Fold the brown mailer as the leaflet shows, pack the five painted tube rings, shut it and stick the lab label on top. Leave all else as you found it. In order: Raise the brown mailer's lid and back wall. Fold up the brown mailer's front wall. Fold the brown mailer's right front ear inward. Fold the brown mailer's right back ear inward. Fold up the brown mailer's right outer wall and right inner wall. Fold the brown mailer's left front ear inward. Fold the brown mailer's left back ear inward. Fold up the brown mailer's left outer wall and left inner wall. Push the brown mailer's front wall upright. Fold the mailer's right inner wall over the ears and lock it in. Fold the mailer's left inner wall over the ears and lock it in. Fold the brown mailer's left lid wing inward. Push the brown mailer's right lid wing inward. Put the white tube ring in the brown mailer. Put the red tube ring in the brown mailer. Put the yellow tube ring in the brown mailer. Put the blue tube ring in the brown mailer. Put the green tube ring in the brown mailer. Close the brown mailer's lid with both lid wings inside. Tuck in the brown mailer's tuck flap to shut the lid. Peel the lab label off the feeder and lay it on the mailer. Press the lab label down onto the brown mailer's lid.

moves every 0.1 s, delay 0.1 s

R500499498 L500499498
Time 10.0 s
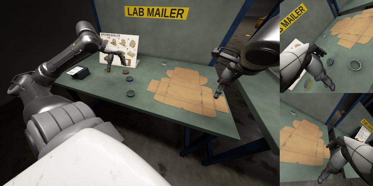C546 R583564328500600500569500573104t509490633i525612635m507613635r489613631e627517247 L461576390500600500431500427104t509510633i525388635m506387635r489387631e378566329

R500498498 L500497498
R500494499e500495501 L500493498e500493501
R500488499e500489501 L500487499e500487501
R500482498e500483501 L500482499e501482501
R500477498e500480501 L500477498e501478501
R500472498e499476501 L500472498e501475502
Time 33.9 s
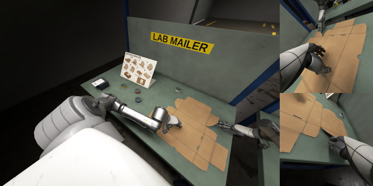C546 R664675315504599490457511589038t530605601i528652609m505666610r481656605e624590236 L553664326500600500402500479061t519449634i527368624m506375634r487382629e444614348

Lt505478482r496483488
Lt502494494i500497496m500494493r498491491
Lt501496496r499494494
L499504498501500499500
L499516495501499496500i500499500
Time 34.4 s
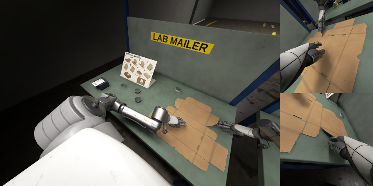C546 R664675315504599490457511589038t530605601i528652609m505666610r481656605e624590236 L553664326500600500402500479040t530397603i529346604m505334610r481344606e444615348

L499528492502498493500
L499533491502498493500
R496500500502501500500 L499531493502498494500
R492504504505504501500 L500526496
R488508507508508503500 L500521498
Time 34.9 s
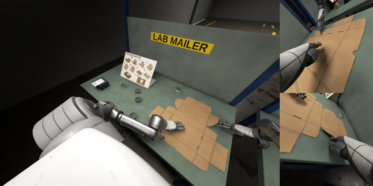C546 R664675315504600491457510590038t530605601i528652609m505666610r481656605e625590235 L554676324509600503403509477040t530396601i529345604m505334610r481344606e439623337

R486510508509509504500m500501499 L499517499500500499500
R485508508508507503500 L499514499
R484504507505501502500m500501498 L498511499t499502502m500502502
R485501506502497501500m501500499e499501502 Lt498506507
R485499507500495500500m501501498e499498504 Lt498507509i500501500
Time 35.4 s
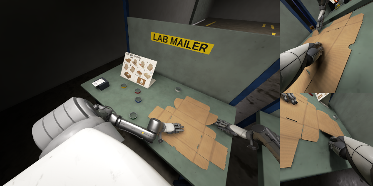C546 R657680320499600503467497594038t530605601i528652609m504666610r481656605e624596230 L554683324513599504404514477036t532390594i529344604m505332606r481343604e438626333

R485498506500495499500m501500500e499500504 Lt498506508i500501500m500503504
R483498506500495500500m502500500 Lt498507509i500501501
R483498506500495500500 Lt498508510i500501502m501503504
R482497508500495500500 Lt497509511m501504506r501502502
R483493508500495500500i500503497 Lt497510512m501505506
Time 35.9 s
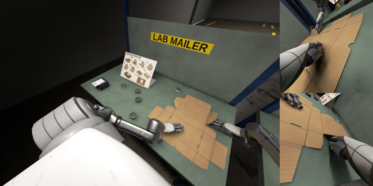C546 R649679324498600503459497591037t530605601i528652609m504665611r481656605e623596231 L554683324514599504404515477036t532390594i529345604m504332607r480343604e437627332

R486485508500494500500i501503496 Lt497510513m501505506
R491475504500492500500 Lt497510513m502506507
R496466498501490500500i503503496 Lt497511513
R499462493501488500500i504503496m499500500 Lt496514515
R500465489501486500500i504504495 Lt496514516m504506507
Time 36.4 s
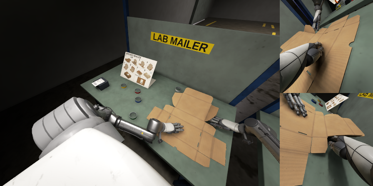C546 R644669325498600502447497585037t530605601i527650610m506666610r481656605e627592228 L554683324515599504404515476036t532392596i529345605m502333608r481344606e437627331

R498473490500488501500i504506493 Lt497513515m505506507
R498485494500493501500i504507492 Lt497512514i500500499r500499500
Ri504507491 Lt497513514m506506506
Ri504508490
Lt496513515r500499498
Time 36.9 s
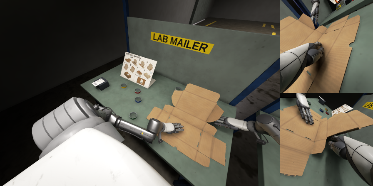C546 R644662322498600502437498577037t530605601i528651608m505666610r481656605e628589227 L554683324515599504404515476037t531393596i529346604m503334609r481343605e437627331

Ri504507492 Lt496514516m507506506
Lt496515517
Ri504506492 Lt496514516r500499499
Ri504506492 Lt496513515r499499498
Lt497512514m505506506
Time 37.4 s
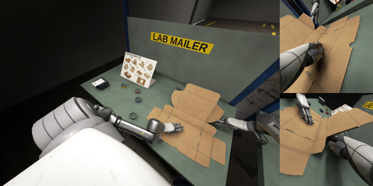C546 R644661322498600502437497578039t530605601i529655604m505666610r481656605e628589228 L554683324515599504404515476037t531394597i529345604m505334610r481344607e437627331

Ri504506492 Lr499497496
R498497500501499500500i504505494 Lr500498498
Ri503505494 Lt497511513m504506507r500498497
Ri503503496 Lr500497496
Ri503503495 Lt497510512
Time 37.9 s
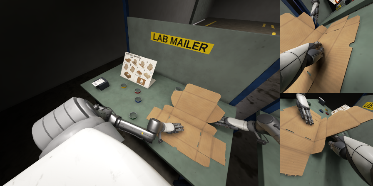C546 R644661322498600502437497577041t530605601i529658601m505666610r481656605e629589228 L554683324515599504404515476037t531393597i529345604m506334610r481344606e437627331

Lt497509511r500498497
R499498502500498500500i503502496 Lr500498497
R498498512500495500500i503502497 Lt498508510m503507507
R496496521500491500500i503501497 Lr500500499
R492492518500486499500i502501498 Lt498507509r500501500
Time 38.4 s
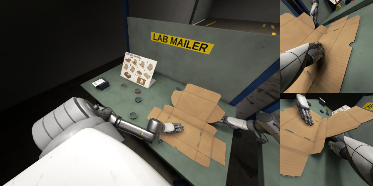C546 R644661326497600502434497575041t530605601i530658602m505666610r481656605e626587236 L554683324515599504404515476037t531393597i529345604m506334610r481344606e437627332

R489487509500483499500 Lr500499498
R485485496499481497500i502502496e500487512 Lt498506508
R480485488497482495500i502502496 Lt498505507r500498497
R474489485495485493500i502503494 Lm502507508r500498496
R469495487495490492500i502502495 Lt499504506r499498496
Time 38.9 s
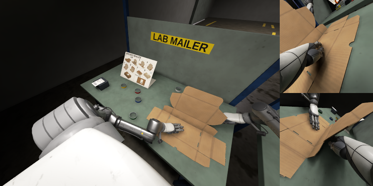C546 R637655327503600499415503552039t530605601i529655605m505666610r481656605e627583238 L554683324515599504404516476036t531392596i529345604m505334609r481345607e437627331

R466500489494494491500i503503493 Lt499504506r499499496
R466503489494497491500i503504493
R470505485495500492500i504504491 Lt498507508
R475507481497502493500i503502494 Lt498507508r500500501
R480511479498502496500i503501497 Lt498508509r501502504
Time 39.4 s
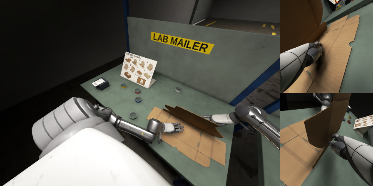C546 R622656320518598490414521547041t530605601i529659597m505666610r481656605e630584230 L554683324515599504404515476036t532391595i529345604m505333608r480344603e437627331

R484512481499502498500i503500500 Lt498506508m501509509r501502503
R491508488i503499502 Lt498505507r501500500
Ri502499503 Lm501510510r500500501
Ri503498504 Lt499504506r500499500
Ri504498504
